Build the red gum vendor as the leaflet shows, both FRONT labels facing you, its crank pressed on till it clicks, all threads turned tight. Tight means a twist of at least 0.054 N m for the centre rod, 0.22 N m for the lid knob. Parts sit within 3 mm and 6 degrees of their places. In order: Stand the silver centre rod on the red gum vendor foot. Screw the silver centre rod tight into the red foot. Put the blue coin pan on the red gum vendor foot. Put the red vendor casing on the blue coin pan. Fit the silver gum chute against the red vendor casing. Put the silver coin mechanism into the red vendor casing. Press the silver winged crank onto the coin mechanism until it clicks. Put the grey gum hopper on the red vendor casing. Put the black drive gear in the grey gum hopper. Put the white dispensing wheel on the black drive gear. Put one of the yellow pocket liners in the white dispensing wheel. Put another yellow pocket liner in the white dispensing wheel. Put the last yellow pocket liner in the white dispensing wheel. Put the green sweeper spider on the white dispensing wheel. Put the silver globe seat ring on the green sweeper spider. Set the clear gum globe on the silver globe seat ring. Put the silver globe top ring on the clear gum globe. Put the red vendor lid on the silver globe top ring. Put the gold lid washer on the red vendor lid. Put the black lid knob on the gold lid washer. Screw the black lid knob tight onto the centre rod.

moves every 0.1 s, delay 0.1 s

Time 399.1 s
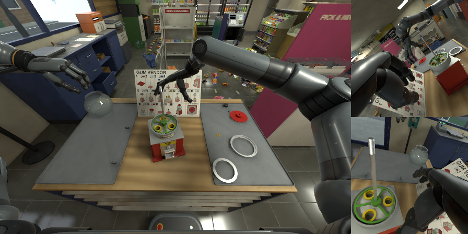C546 R497578355490595469409504542096t517467609i531626610m506627611r480627607e592541303 L411559348540591508410541483023t517473624i525434624m506433624r487460566e384573271 E500546

R502500500
R506503501499500500500
R513507503498500502500
R522511504496501503500
R530516505495501504500e514518492
R537520505495501505500e518524488
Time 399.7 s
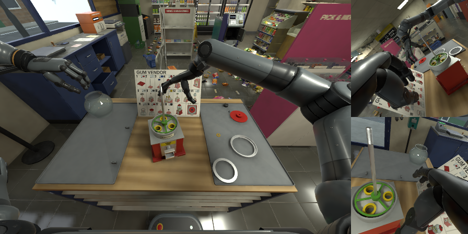C546 R503580356487593466410503543096t517467609i531626610m506627611r480627607e595544301 L411559348540591508410541483023t517473624i525434624m506433624r487460566e384573271 E500546

R544525503494501506500e521525484
R551528501494502506500e523526479
R556532497494502507500e523528476
R560533493495502507500e523525473
R564535488495503506500e523524469
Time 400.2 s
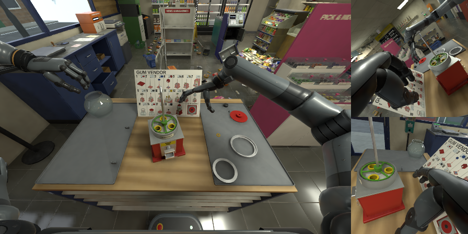C546 R528594357475587458411497545096t517467609i531626610m506627611r480627608e606558291 L411559348540591508410541483023t517473624i525434624m506433624r487460566e384573271 E500546

R565534483496503506500e522521466
R565533479496503506500e520516465
R562530475497503505500e517513468
R558526473498502504500e515509468
R552522472499502503500e513505470
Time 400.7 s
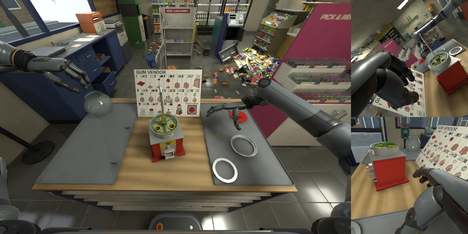C546 R563612347463581454415490551096t517467609i531626610m506627611r480627608e618568272 L411559348540591508410541483023t517473624i525434624m506433624r487460566e384572271 E500546

R546518473499502502500e511501472
R539514475499501501500e508501477
R531510479500501501500e506500481
R523507483e504500486
R515504489e503498492
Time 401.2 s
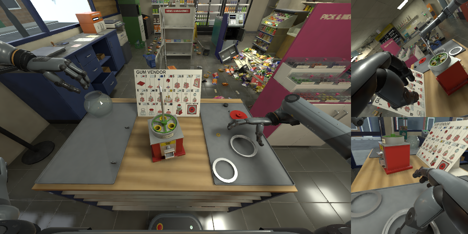C546 R587622333458579456417486554096t517467609i531626610m506627611r480627608e624569258 L411559348540591508410541483023t517473624i525434624m506433624r487460566e384572271 E500546

R507502495e501499497
hold
R500500500
hold
hold
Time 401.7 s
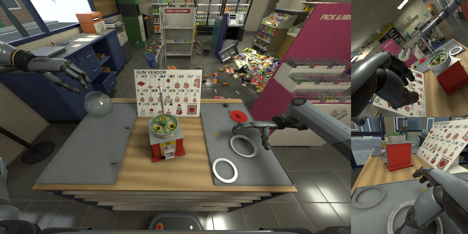C546 R591623330458579456417486554096t517467609i531626610m506627611r480627608e624569255 L411559348540591508410541483023t517473624i525434624m506433624r487460566e384573271 E500546

R500506500
R500513501500501501500
R500521501
R500527501
R500526501
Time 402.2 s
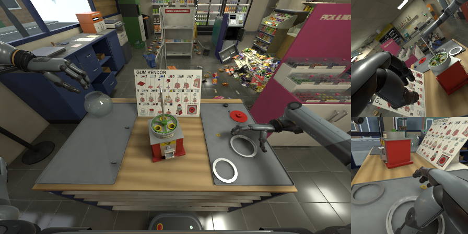C546 R591630330457578456418485555096t517467609i531626610m506627611r480627608e623572256 L411559348540591508410541483023t517473624i525434624m506433624r487460566e384573271 E500546

R500520500
R500512500
R500506500
R500503500
hold
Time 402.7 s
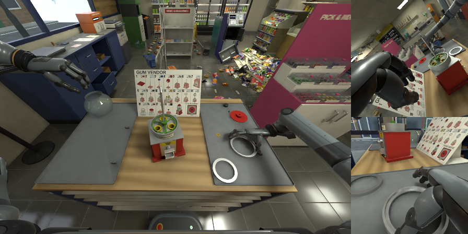C546 R591638330457578456418486555096t517467609i531626610m506627611r480627608e621578258 L411559348540591508410541483023t517473624i525434624m506433624r487460566e384573271 E500546

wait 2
Rt500503505i499494505m500495505r501494505
Rt500511508i499488509m500489509r501489508
Rt500514508i499487509m500488509r501488509
Rt500507504i498486508m500487508r501488508
Rt500497499i499487507m500499500r500500499
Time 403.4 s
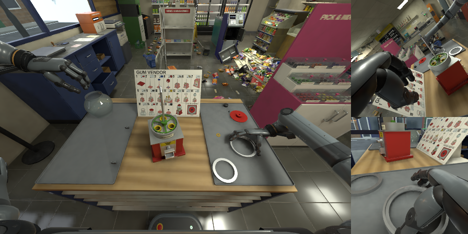C546 R591638330457579456418486555096t517473615i530616618m506619618r481619614e621578258 L411559348540591508410541483023t517473624i525434624m506433624r487460566e384573271 E500546

R499501499t499502501i500499500m500497499r500496502
Rt499503501i500502498m500498499r500496502
Rt499507504i500500499m500495503r500498501
Rt499508504i500498500m500494504r500496501
Rt499509503i500498500m500493503r500495502
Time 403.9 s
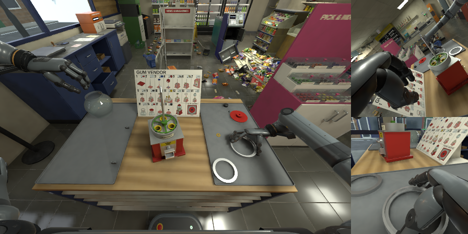C546 R591638330456579456418485555096t517475616i529607623m506617619r481618616e621578258 L411559348540591508410541483023t517473624i525434624m506433624r487460566e384573271 E500546

Rt499509503i500500499m500492502r500496501
R499500499t500510503i500500499m500492502
R500497500t499510504
R500491500t499513504i500499500m500492503r500497501
R499482500t499515505i500498501m500490504
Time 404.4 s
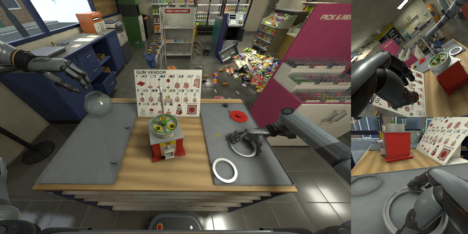C546 R591637330456579456418485555096t518479618i528599626m506613621r481619614e621577258 L411559348540591508410541483023t517473624i525434624m506433624r487460566e384573271 E500546

R500479500t499517505i500498501m500489504
R500481500i500499500m500487503r500495502
R500487500t499516504i500498500m500487503r500494502
Rt499516504i500499500m500486503r501493503e502494500
Rt499516504i500501500m500485503
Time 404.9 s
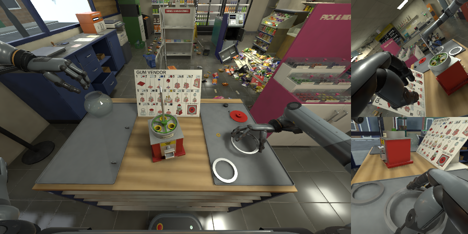C546 R591628330457579456418486555096t518482619i528593627m506615622r481621613e623573256 L411559348540591508410541483023t517473624i525434624m506433624r487460566e384573271 E500546

hold
Rt498517504i500501500m500484503r501492504
R498498501t497518504i500499500m500483503r501491504
R495494503
R489488507t497520504i500498500m500482503r501489504
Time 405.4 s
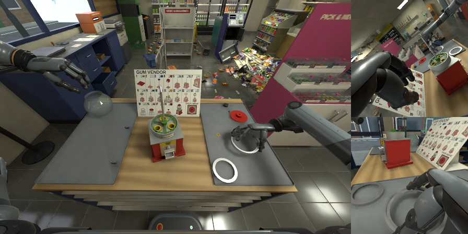C546 R591628330457579456418486555096t518483620i528592627m506616622r481622613e623572257 L411559348540591508410541483023t517473624i525434624m506433624r487460566e384572271 E500546

R482481511500501500500
R475474516500501501500
R470468518500501501500
R467463518500501501500
R467462517500501501500
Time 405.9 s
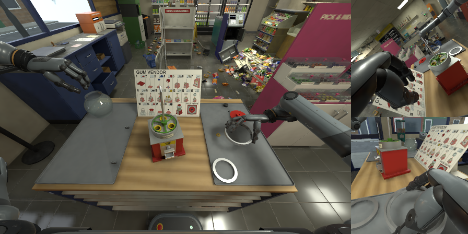C546 R580616337455578456419485556096t518484620i527590627m506616622r481622612e623570260 L411559348540591508410541483023t517473624i525434624m506433624r487460566e384572271 E500546

R467461515500502501500e498490512
R467461511500502502500e498489512
R467459509t496519503i500499500r502488505
R467458507500501501500
R467457504500502501500r502487506
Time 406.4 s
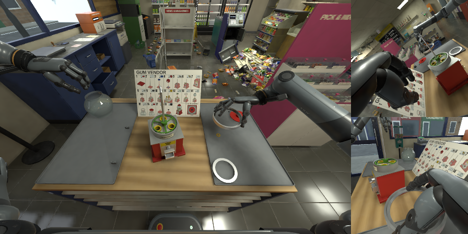C546 R561594345453577457420484558096t518485621i527589627m506617622r480622612e621566267 L411559348540591508410541483023t517473624i525434624m506433624r487460566e384573271 E500546

R468458501500502502500
R469458499t495517502r502485506
R469457497500501502500r502484507e497485511
R470458494e498485508
R470458491500502501500t494516502r503483507
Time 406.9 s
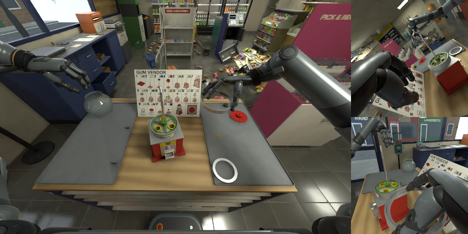C546 R543571346450576457422482560096t519486621i527589627m506618622r480623612e619560273 L411559348540591508410541483023t517473624i525434624m506433624r487460566e384572271 E500546

R470458488500502502500t494515502r503482507
R471459485r503481507
R470461485500501502500
R468466486
R465475489500501501500t494514502r503481507e492489513
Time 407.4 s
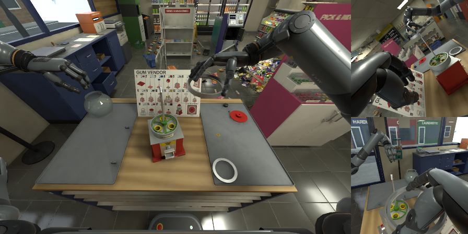C546 R527548339448574458424481562096t518486621i527589627m506617622r480623612e617553278 L411559348540591508410541483023t517473624i525434624m506433624r487460566e384573271 E500546

R462485494500501501500r503481507e490492516
R459492497r503482507e487495520
R457498500
R458503502
R460508502
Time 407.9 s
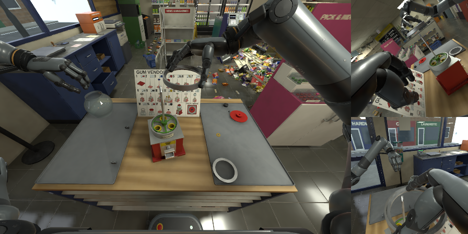C546 R505540336447574458424481562096t517485621i527589627m506617622r480622612e610549288 L411559348540591508410541483023t517473624i525434624m506433624r487460566e384572271 E500546

R467515501
R477524500
R487532499e498510501
R494539498e505512495
R499543498
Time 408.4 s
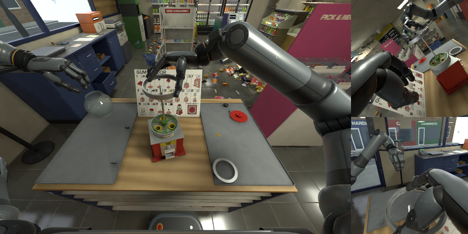C546 R489550336447573458424480562096t517484620i527589627m506617622r480622612e604552294 L411559348540591508410541483023t517473624i525434624m506433624r487460566e384572271 E500546

R499544498
R499545498
R499545498
R499542498
R499537498
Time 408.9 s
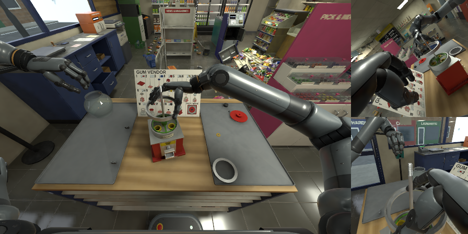C546 R488575335446573458424480562096t517484620i527589627m506617622r480622612e606562291 L411559348540591508410541483023t517473624i525434624m506433624r487460566e384572271 E500546

R499527499
R500517499e500505498
R500510499e501500499
hold
hold
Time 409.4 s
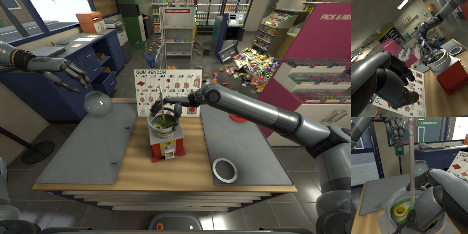C546 R488589334446573458424480562096t517484620i527589627m506617622r480622612e606568289 L411559348540591508410541483023t517473624i525434624m506433624r487460566e384572271 E500546

Rt496515502m500482503r502483507
hold
R501502498499500499500
R503505496497500499500
R503505495497500499500r502482507
hold
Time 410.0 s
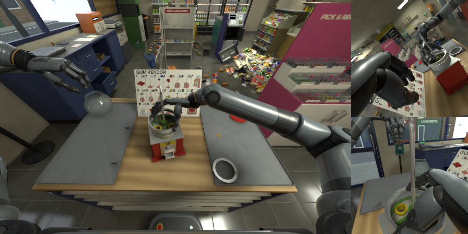C546 R488590334447573457424482563096t517485621i527589627m506617622r480623612e606568289 L411559348540591508410541483023t517473624i525434624m506433624r487460566e384572271 E500546

hold
R500500500
hold
R500501500
R500502500
R499503500
R499504500
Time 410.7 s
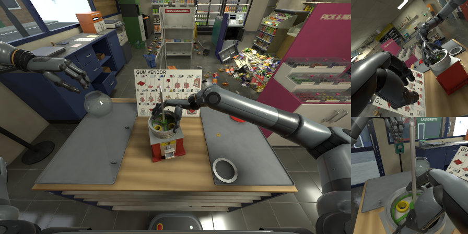C546 R488591333447573456424483563096t517485621i527589627m506617622r480623612e606568288 L411559348540591508410541483023t517473624i525434624m506433624r487460566e384572271 E500546

R500503500
hold
hold
R500502499
R500503499
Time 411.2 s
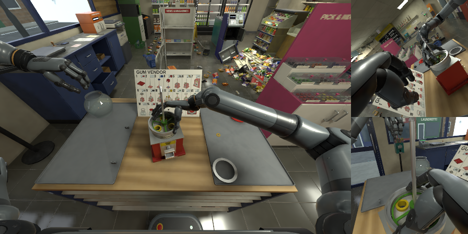C546 R488592333447573456424483563096t517485621i527589627m506617622r480623612e606568288 L411559348540591508410541483023t517473624i525434624m506433624r487460566e384572271 E500546

R500502500
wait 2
Rt498507501m500491502r501492504
Rt499500500m500499500r500500501
Rt500499499i500501500m500501499r500501499
Rt500498499i500502500m500502499r500501499
Rt500498499i500503500m500503498r500501498
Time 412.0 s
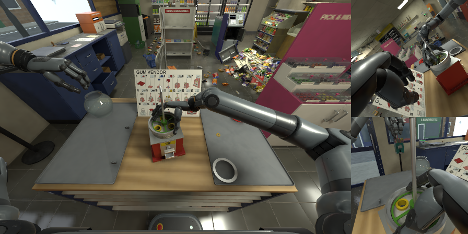C546 R488593333447573456424483563096t518483620i527589627m506618621r480625611e606569288 L411559348540591508410541483023t517473624i525434624m506433624r487460566e384572271 E500546

Rt500497499i500503500m500503498r500502498
Rt499491496i502515494m500506494r500503496
Rt499488494i503523490m500508491r499507493
Rt499489492i503527486r499505494
Rt500495495i502519489m500502497r500503497
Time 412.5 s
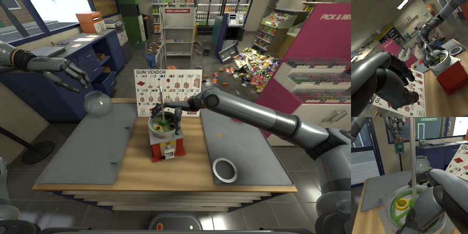C546 R488593333447573456424483563096t517472615i529608621m506625614r480630605e606569288 L411559348540591508410541483023t517473624i525434624m506433624r487460566e384572271 E500546

Ri501511493
Rt500500499m500498501r500499500
R500498500r500498502
R501494500r500497503
R502488502r500496504
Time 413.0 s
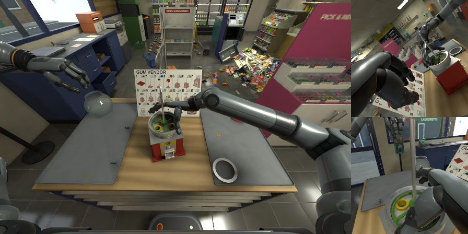C546 R488592333447573456424483563096t517469611i531623612m506625613r480630604e606569288 L411559348540591508410541483023t517473624i525434624m506433624r487460566e384572271 E500546

R503481504r501495504
R506477509
R511475517
R516477524
R519481530499500500500
